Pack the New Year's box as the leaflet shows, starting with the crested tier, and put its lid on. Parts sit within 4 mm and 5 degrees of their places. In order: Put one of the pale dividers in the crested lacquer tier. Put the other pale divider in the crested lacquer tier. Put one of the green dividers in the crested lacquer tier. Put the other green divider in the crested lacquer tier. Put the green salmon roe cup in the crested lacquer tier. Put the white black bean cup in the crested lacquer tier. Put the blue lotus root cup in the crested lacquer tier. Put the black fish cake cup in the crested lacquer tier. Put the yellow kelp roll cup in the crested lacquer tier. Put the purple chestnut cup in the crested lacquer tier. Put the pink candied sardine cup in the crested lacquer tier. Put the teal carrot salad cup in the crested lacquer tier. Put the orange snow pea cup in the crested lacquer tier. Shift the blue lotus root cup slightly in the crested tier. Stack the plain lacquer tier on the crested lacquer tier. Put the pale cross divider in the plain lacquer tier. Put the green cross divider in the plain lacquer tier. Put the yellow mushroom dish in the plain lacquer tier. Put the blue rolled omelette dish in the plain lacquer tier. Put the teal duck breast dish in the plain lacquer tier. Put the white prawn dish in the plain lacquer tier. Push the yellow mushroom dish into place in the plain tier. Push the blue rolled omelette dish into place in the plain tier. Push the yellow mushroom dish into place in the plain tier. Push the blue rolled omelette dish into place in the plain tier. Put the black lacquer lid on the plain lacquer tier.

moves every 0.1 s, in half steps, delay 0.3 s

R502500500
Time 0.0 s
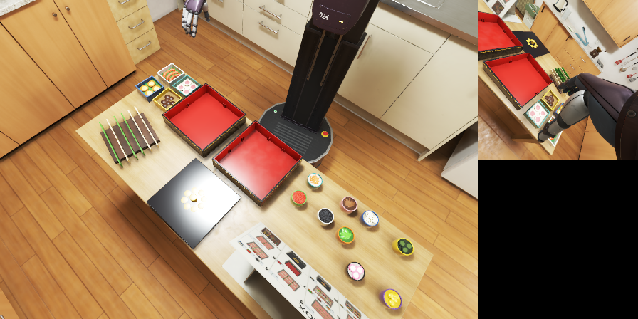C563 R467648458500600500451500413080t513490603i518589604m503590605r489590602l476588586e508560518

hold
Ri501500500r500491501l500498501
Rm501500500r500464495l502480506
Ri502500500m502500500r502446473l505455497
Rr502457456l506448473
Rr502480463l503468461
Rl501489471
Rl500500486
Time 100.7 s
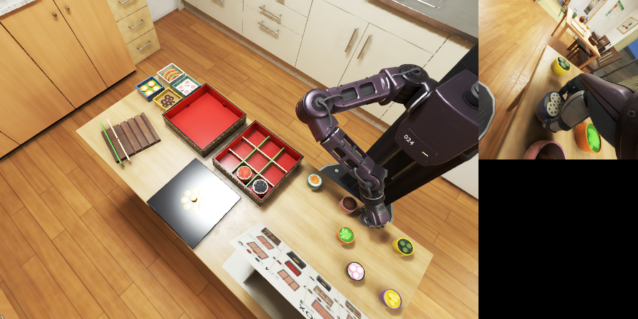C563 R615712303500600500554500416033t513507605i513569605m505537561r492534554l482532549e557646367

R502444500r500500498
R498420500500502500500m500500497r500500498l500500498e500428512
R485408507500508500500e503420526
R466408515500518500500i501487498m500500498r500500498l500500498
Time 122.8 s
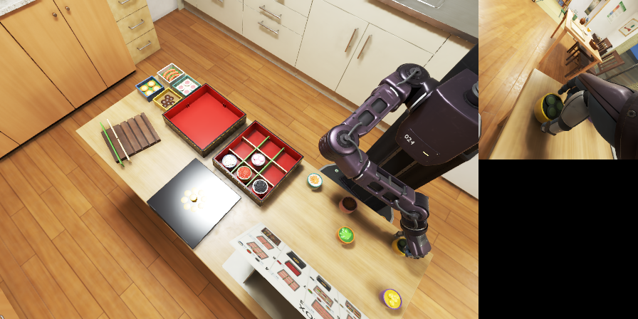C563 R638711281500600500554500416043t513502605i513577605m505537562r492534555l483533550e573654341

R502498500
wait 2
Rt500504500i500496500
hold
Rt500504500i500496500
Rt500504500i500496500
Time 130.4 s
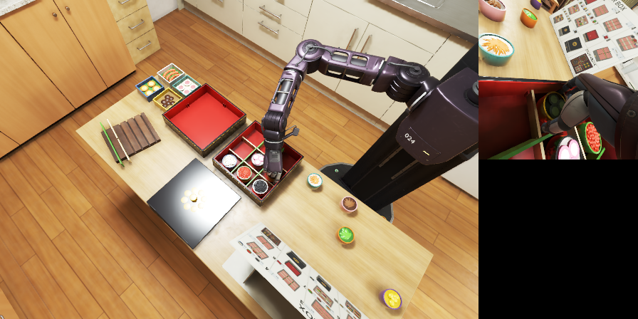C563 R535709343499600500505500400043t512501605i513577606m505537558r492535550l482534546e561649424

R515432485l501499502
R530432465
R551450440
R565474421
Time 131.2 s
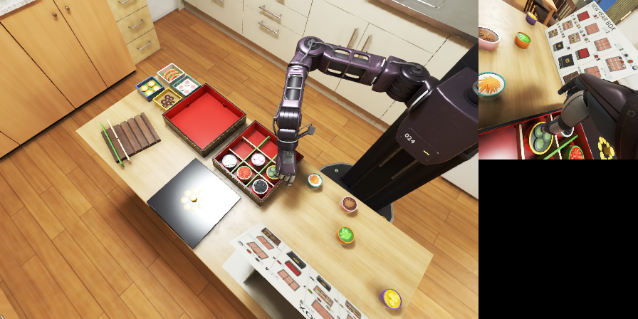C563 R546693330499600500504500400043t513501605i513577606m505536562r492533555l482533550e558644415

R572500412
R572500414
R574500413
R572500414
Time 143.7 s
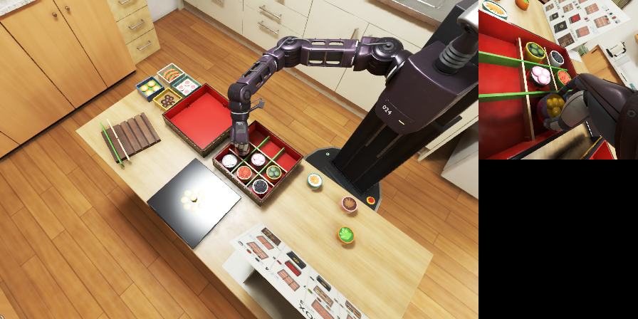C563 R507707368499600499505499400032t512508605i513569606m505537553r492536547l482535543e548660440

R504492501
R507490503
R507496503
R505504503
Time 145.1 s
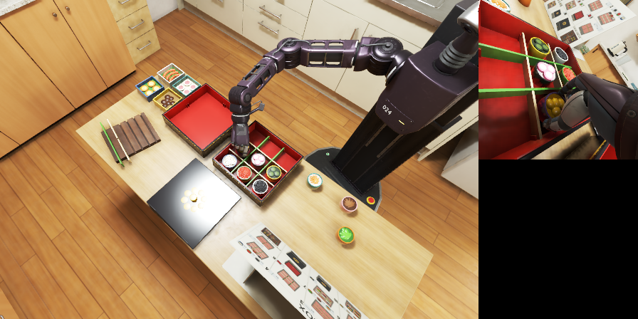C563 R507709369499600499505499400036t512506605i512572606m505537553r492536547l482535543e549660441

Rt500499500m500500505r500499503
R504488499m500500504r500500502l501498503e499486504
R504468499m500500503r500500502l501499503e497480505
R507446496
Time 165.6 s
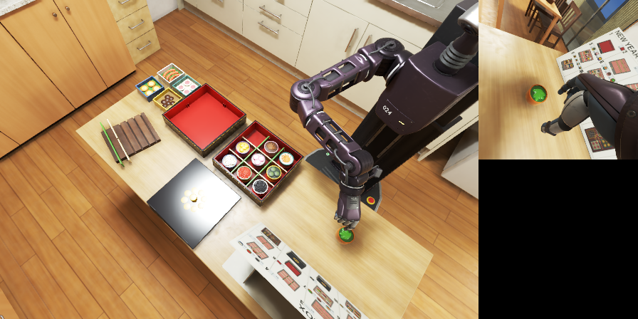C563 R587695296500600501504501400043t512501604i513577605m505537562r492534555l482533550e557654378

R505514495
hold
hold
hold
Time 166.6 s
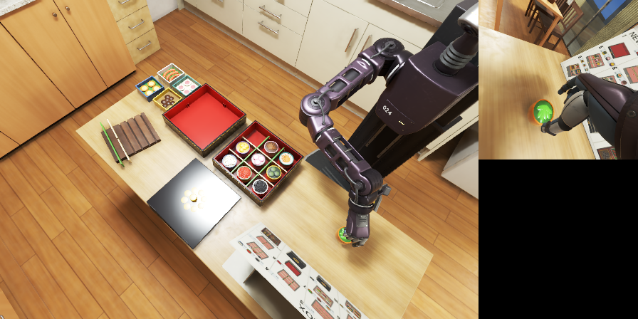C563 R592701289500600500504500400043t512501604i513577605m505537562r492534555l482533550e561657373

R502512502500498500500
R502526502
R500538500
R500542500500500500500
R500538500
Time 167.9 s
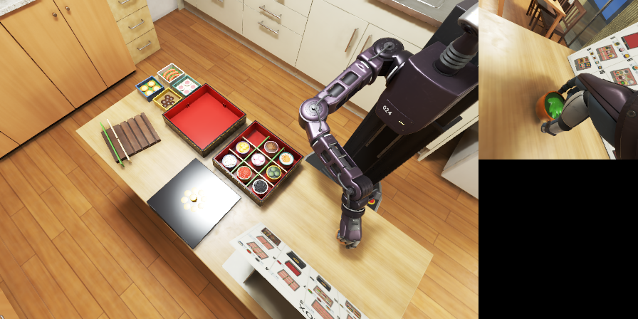C563 R591712290500600500504500400043t512501604i513577605m505537562r492534555l482533550e562664374

Ri500495500
Rt500503500i500495500
Rt500503500i500495500
Rt500503500i500499500
Rt500502500i500497500
Rt500507500i500493500m500500499r500500499l501500498
Rt501511499i501487499m500500497r500500497
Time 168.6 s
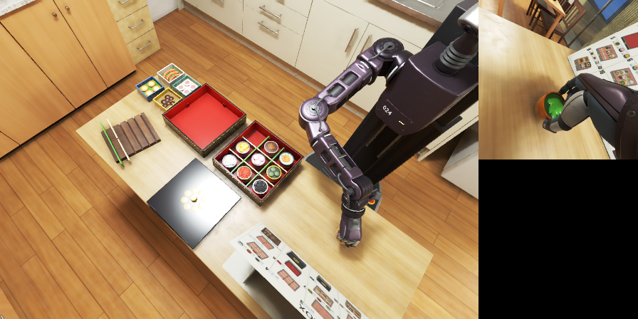C563 R591712290500600500504500400033t512507605i513570605m505537562r492534555l482533549e562664374

hold
R502488502t501513499i501487499m500500497l500500498
R502470502m500500497r500500498l500500498
R492450512r500500498
R476440533m500500497r500500498l500500498
R457444558
R444456577m500500498r499500498l500500498e451470578
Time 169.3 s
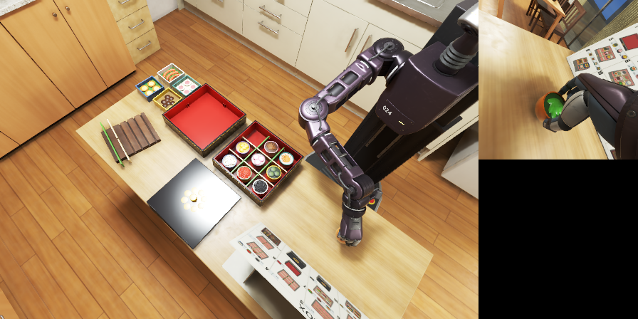C563 R591708290500600500504500400032t513508604i513569606m505537558r492533552l482533547e561661375

R438470586m500500498r499500498e453478589
R435476589e459482596
R435480589m500501498r500501499l500501498e466488601
R436480587e474486599
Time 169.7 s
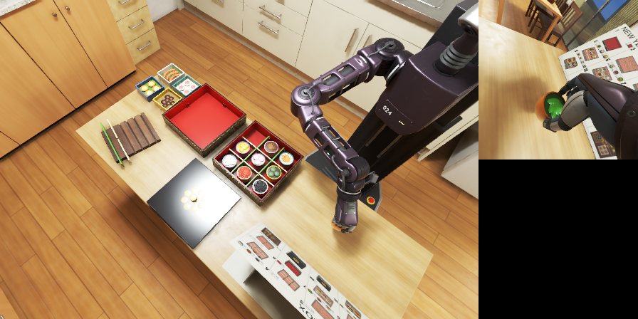C563 R581698302500600500504500400032t513508604i513569606m505537555r492533550l482533545e551656390

R436480587e481486598
R435480589e488484600
R435480589t500513499r500501499l500501500
R436480587
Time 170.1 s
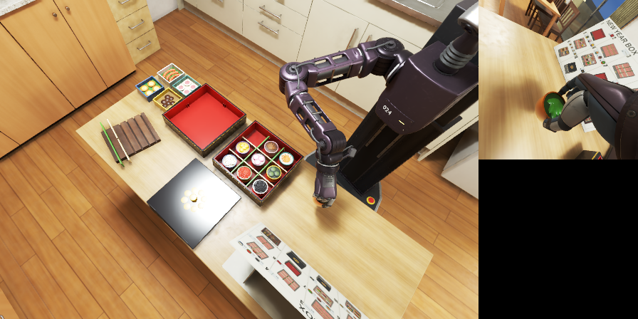C563 R567694321500600499504499400033t513508604i513569606m505538553r492534548l482534543e545653410

R438480584
R436480587
R435478589
R436480587r500501499
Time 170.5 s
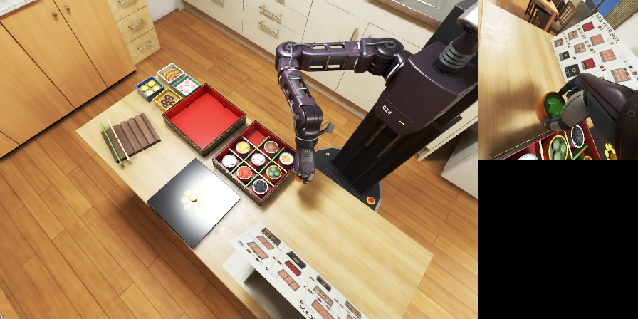C563 R553690339500600500504500400033t512508604i513569606m505538553r492535548l482535543e545651431

R436480587
R436480585
R438486584e523490554
R441496582e522492547
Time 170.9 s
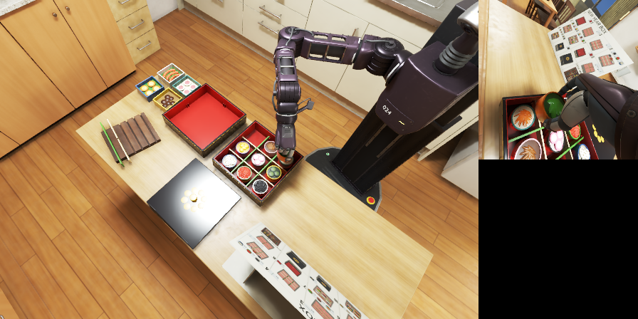C563 R539686357500600500505500400033t512508604i513569606m505538553r492536547l482535543e549650447

R447512572e517496535
R455532560e516506529
R468542541e509516514
R484546522e506514509
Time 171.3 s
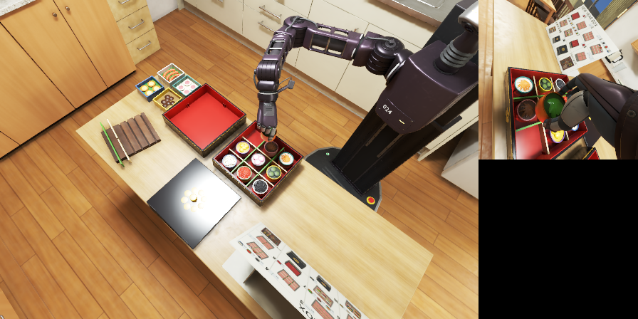C563 R525684375500600500504500400033t512508604i513569606m505538553r492536547l482535543e553648457

R495534507e503508504
hold
R502502500
hold
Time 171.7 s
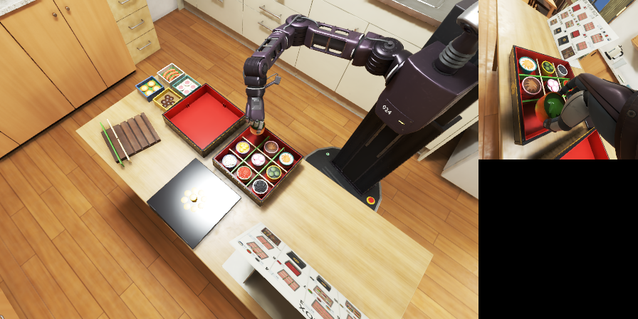C563 R519693383500600500505500400033t512508604i513569606m505538553r492536547l482535543e555651459

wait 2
R504498497
hold
R504498497
hold
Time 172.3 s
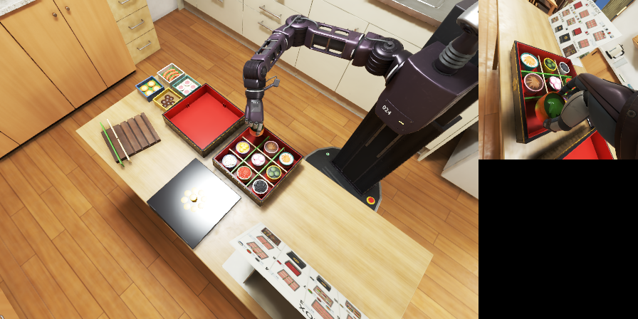C563 R519694383500600500504500400033t512508604i513569606m505538553r492536547l482535543e555651459

hold
R504516501
R505536503
R505548503
R502548500
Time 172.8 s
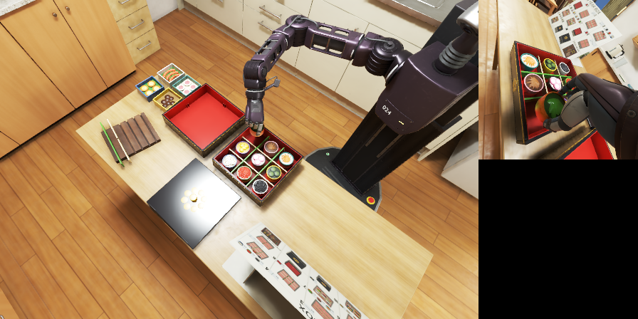C563 R519694382500600500504500400033t512508604i513569606m505538553r492536547l482535543e555651459

R502546500
R502538500
R504522499
R504508497
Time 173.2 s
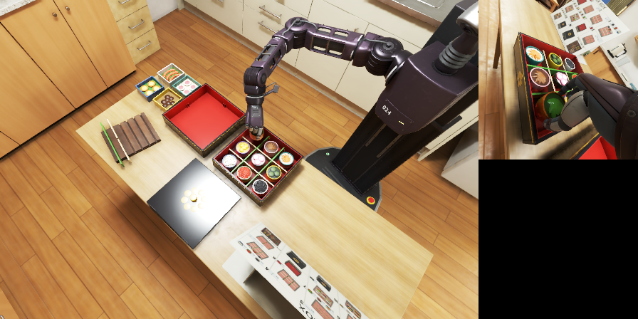C563 R520704383500600500504500400033t512508604i513569606m505538553r492536547l482535543e555655459

hold
R502498500
hold
hold
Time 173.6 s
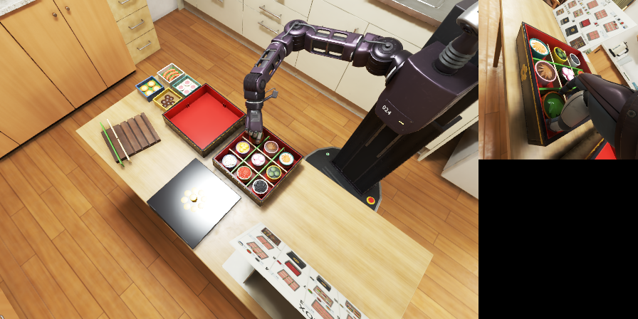C563 R520708383500600500504500400033t512508604i513569606m505538553r492536547l482535543e555656459

Rt501510500i501490499
Rt500503500i500497500
Rt500499500i500501500
Rt500497500i500503500
Rt500495500i500505500
Rt500494500i500507500m500499504r500500503l501498502
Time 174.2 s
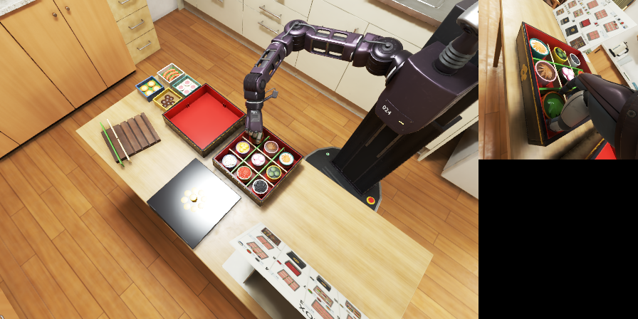C563 R520708383500600500504500400034t512507604i513570606m505538553r492536547l482535543e555656459

Rt500497500m500500505r500499503l500499502
Rm500500505r500498506l500498505
R502498500m500500505r500499503l500499504
R502486500m500499504l500500502
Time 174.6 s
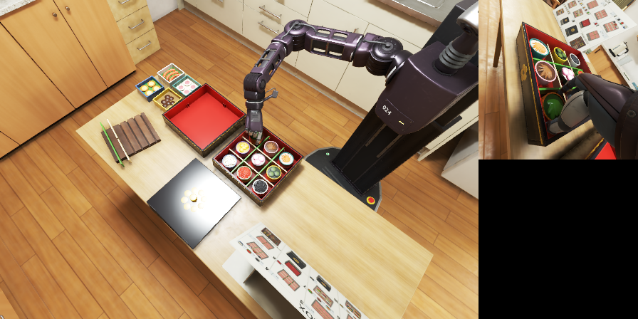C563 R520708383500600500504500400043t512501605i513577606m505537556r492535549l482534544e555656459

R502470498m500499504r500500502l501500501
R504456497l501500501
R504450497l501500502
R502454498r500500502
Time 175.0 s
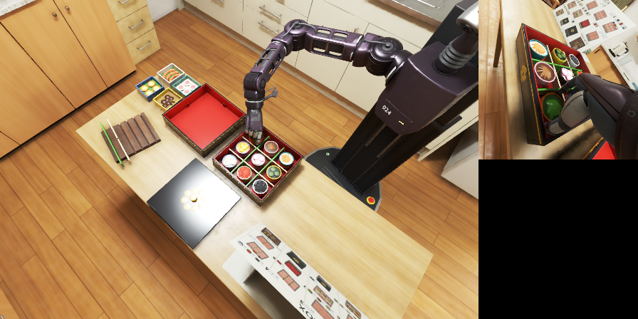C563 R520706383500600500504500400043t512501605i513578606m505537561r492534552l482533548e555655459

R502466500l500500501
R502480500
hold
hold
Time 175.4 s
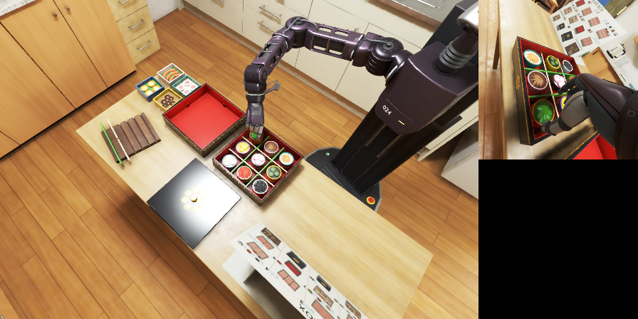C563 R520697383500600500505500400043t512501605i513578606m505536562r492534555l482533550e555652459

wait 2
Rt500497500i501503500m499501510r500500503l500500501
Rt500493500i503508500m499508527r499501522l501498512
Rt500490499i504510499m498532539r497522543l499508532
Rt501491498i504508498m499550531r497550542l495535539
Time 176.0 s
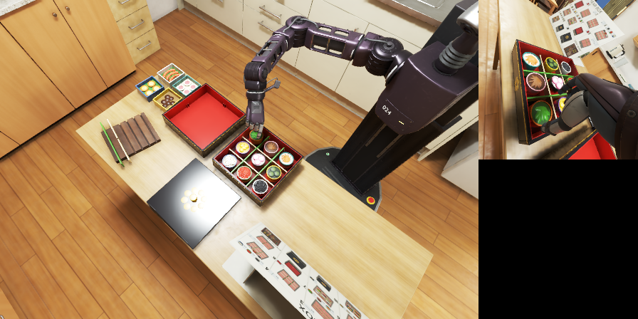C563 R520696383500600500504500400044t512501605i513578606m505536565r492534556l482533550e555652459

Rt501495499m499545515r499551524l493552524
Rm500523502r500531505l495543506
Rt500499500m500509499r501514498l499523495
Rm500503500r500507499
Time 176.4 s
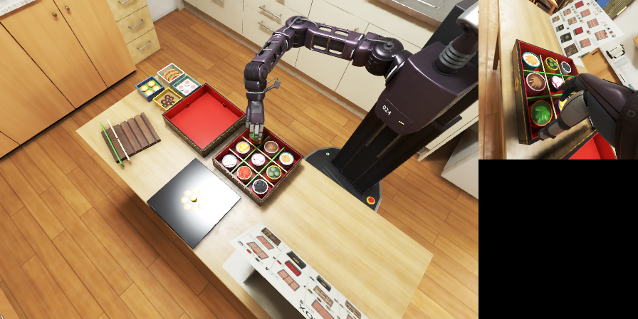C563 R520696383500600500504500400080t513490603i517587605m503581606r489575604l478562592e555652459

Rl500505497
B500498502
Ri500503499 B499492506
B498486512
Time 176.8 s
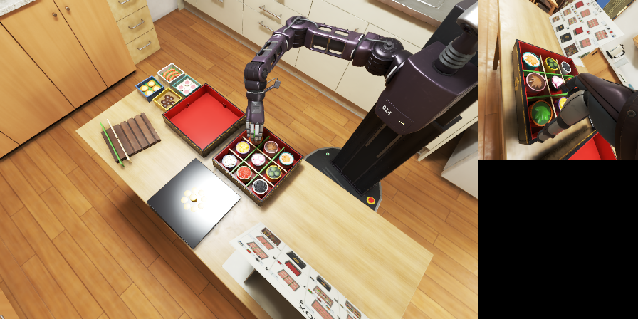C563 R520696383500600500504500400080t513489603i517586605m503589605r490589602l477583588e555652459

B498479517
B497473521
B496468526
B496463531
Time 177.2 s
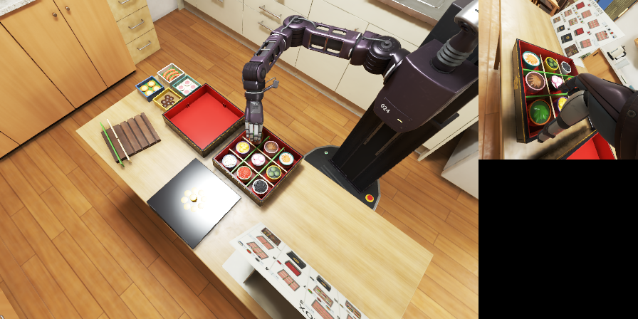C563 R518696383500600500508500400080t513489603i517588605m503590605r490590602l477586587e551652461

B496458534
R502498498 B496454538
B496450541
B495446545
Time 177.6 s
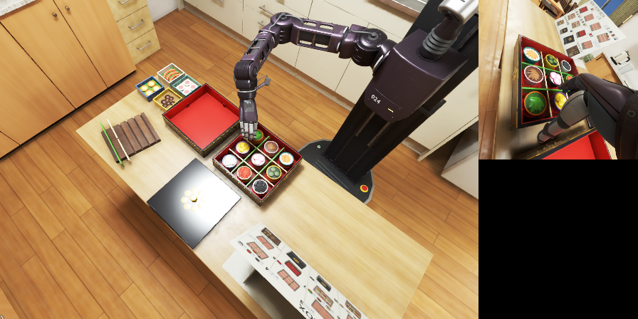C563 R512696385500600500517500401080t513489603i517588605m503590605r490590602l477586587e537652465

B495443547
B495441548
B495439549
B494438551
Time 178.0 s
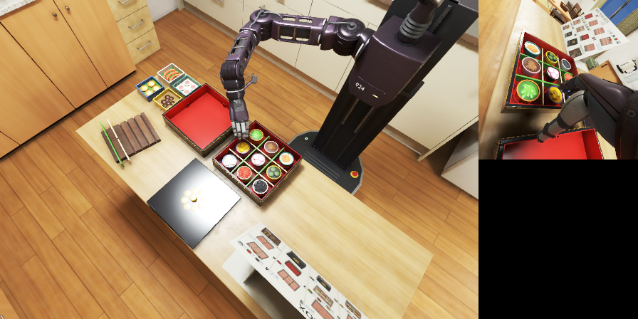C563 R503696385500600500530500405080t513489603i517588605m503590605r490590602l477586587e518652468

B495436552
B495436552
B495438551
B495440550
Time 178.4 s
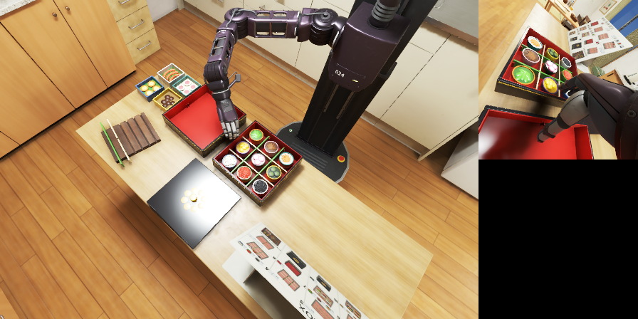C563 R493696385500600500544500410080t513489603i517588605m503590605r490590602l477586587e494652469

B495441549
B495443547
B495446543
B495449541
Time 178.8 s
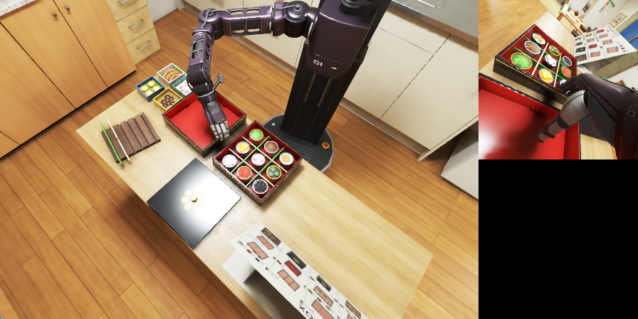C563 R483696383500600500558500418080t513489603i517588605m503590605r490590602l477586587e471652466

B495454538
B496458535
B497463531
B497467527
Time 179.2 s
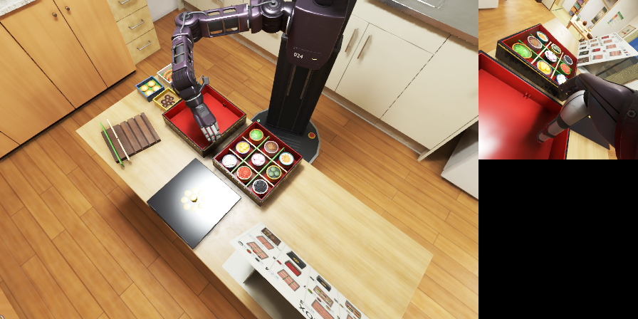C563 R474696380500600500567500426080t513489603i517588605m503590605r490590602l477586587e452652461

B497473522
B497479517
B498486511
B499492507
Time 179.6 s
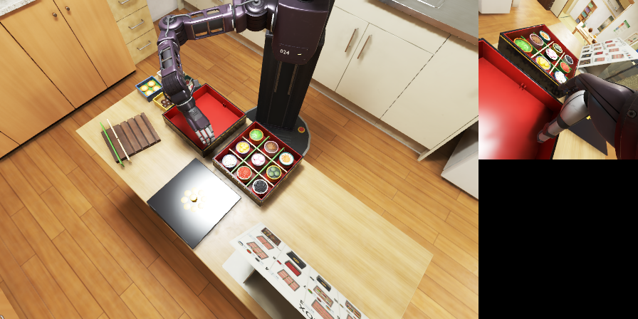C563 R469696377500600500573500432080t513489603i517588605m503590605r490590602l477586587e441652456

hold
hold
hold
hold
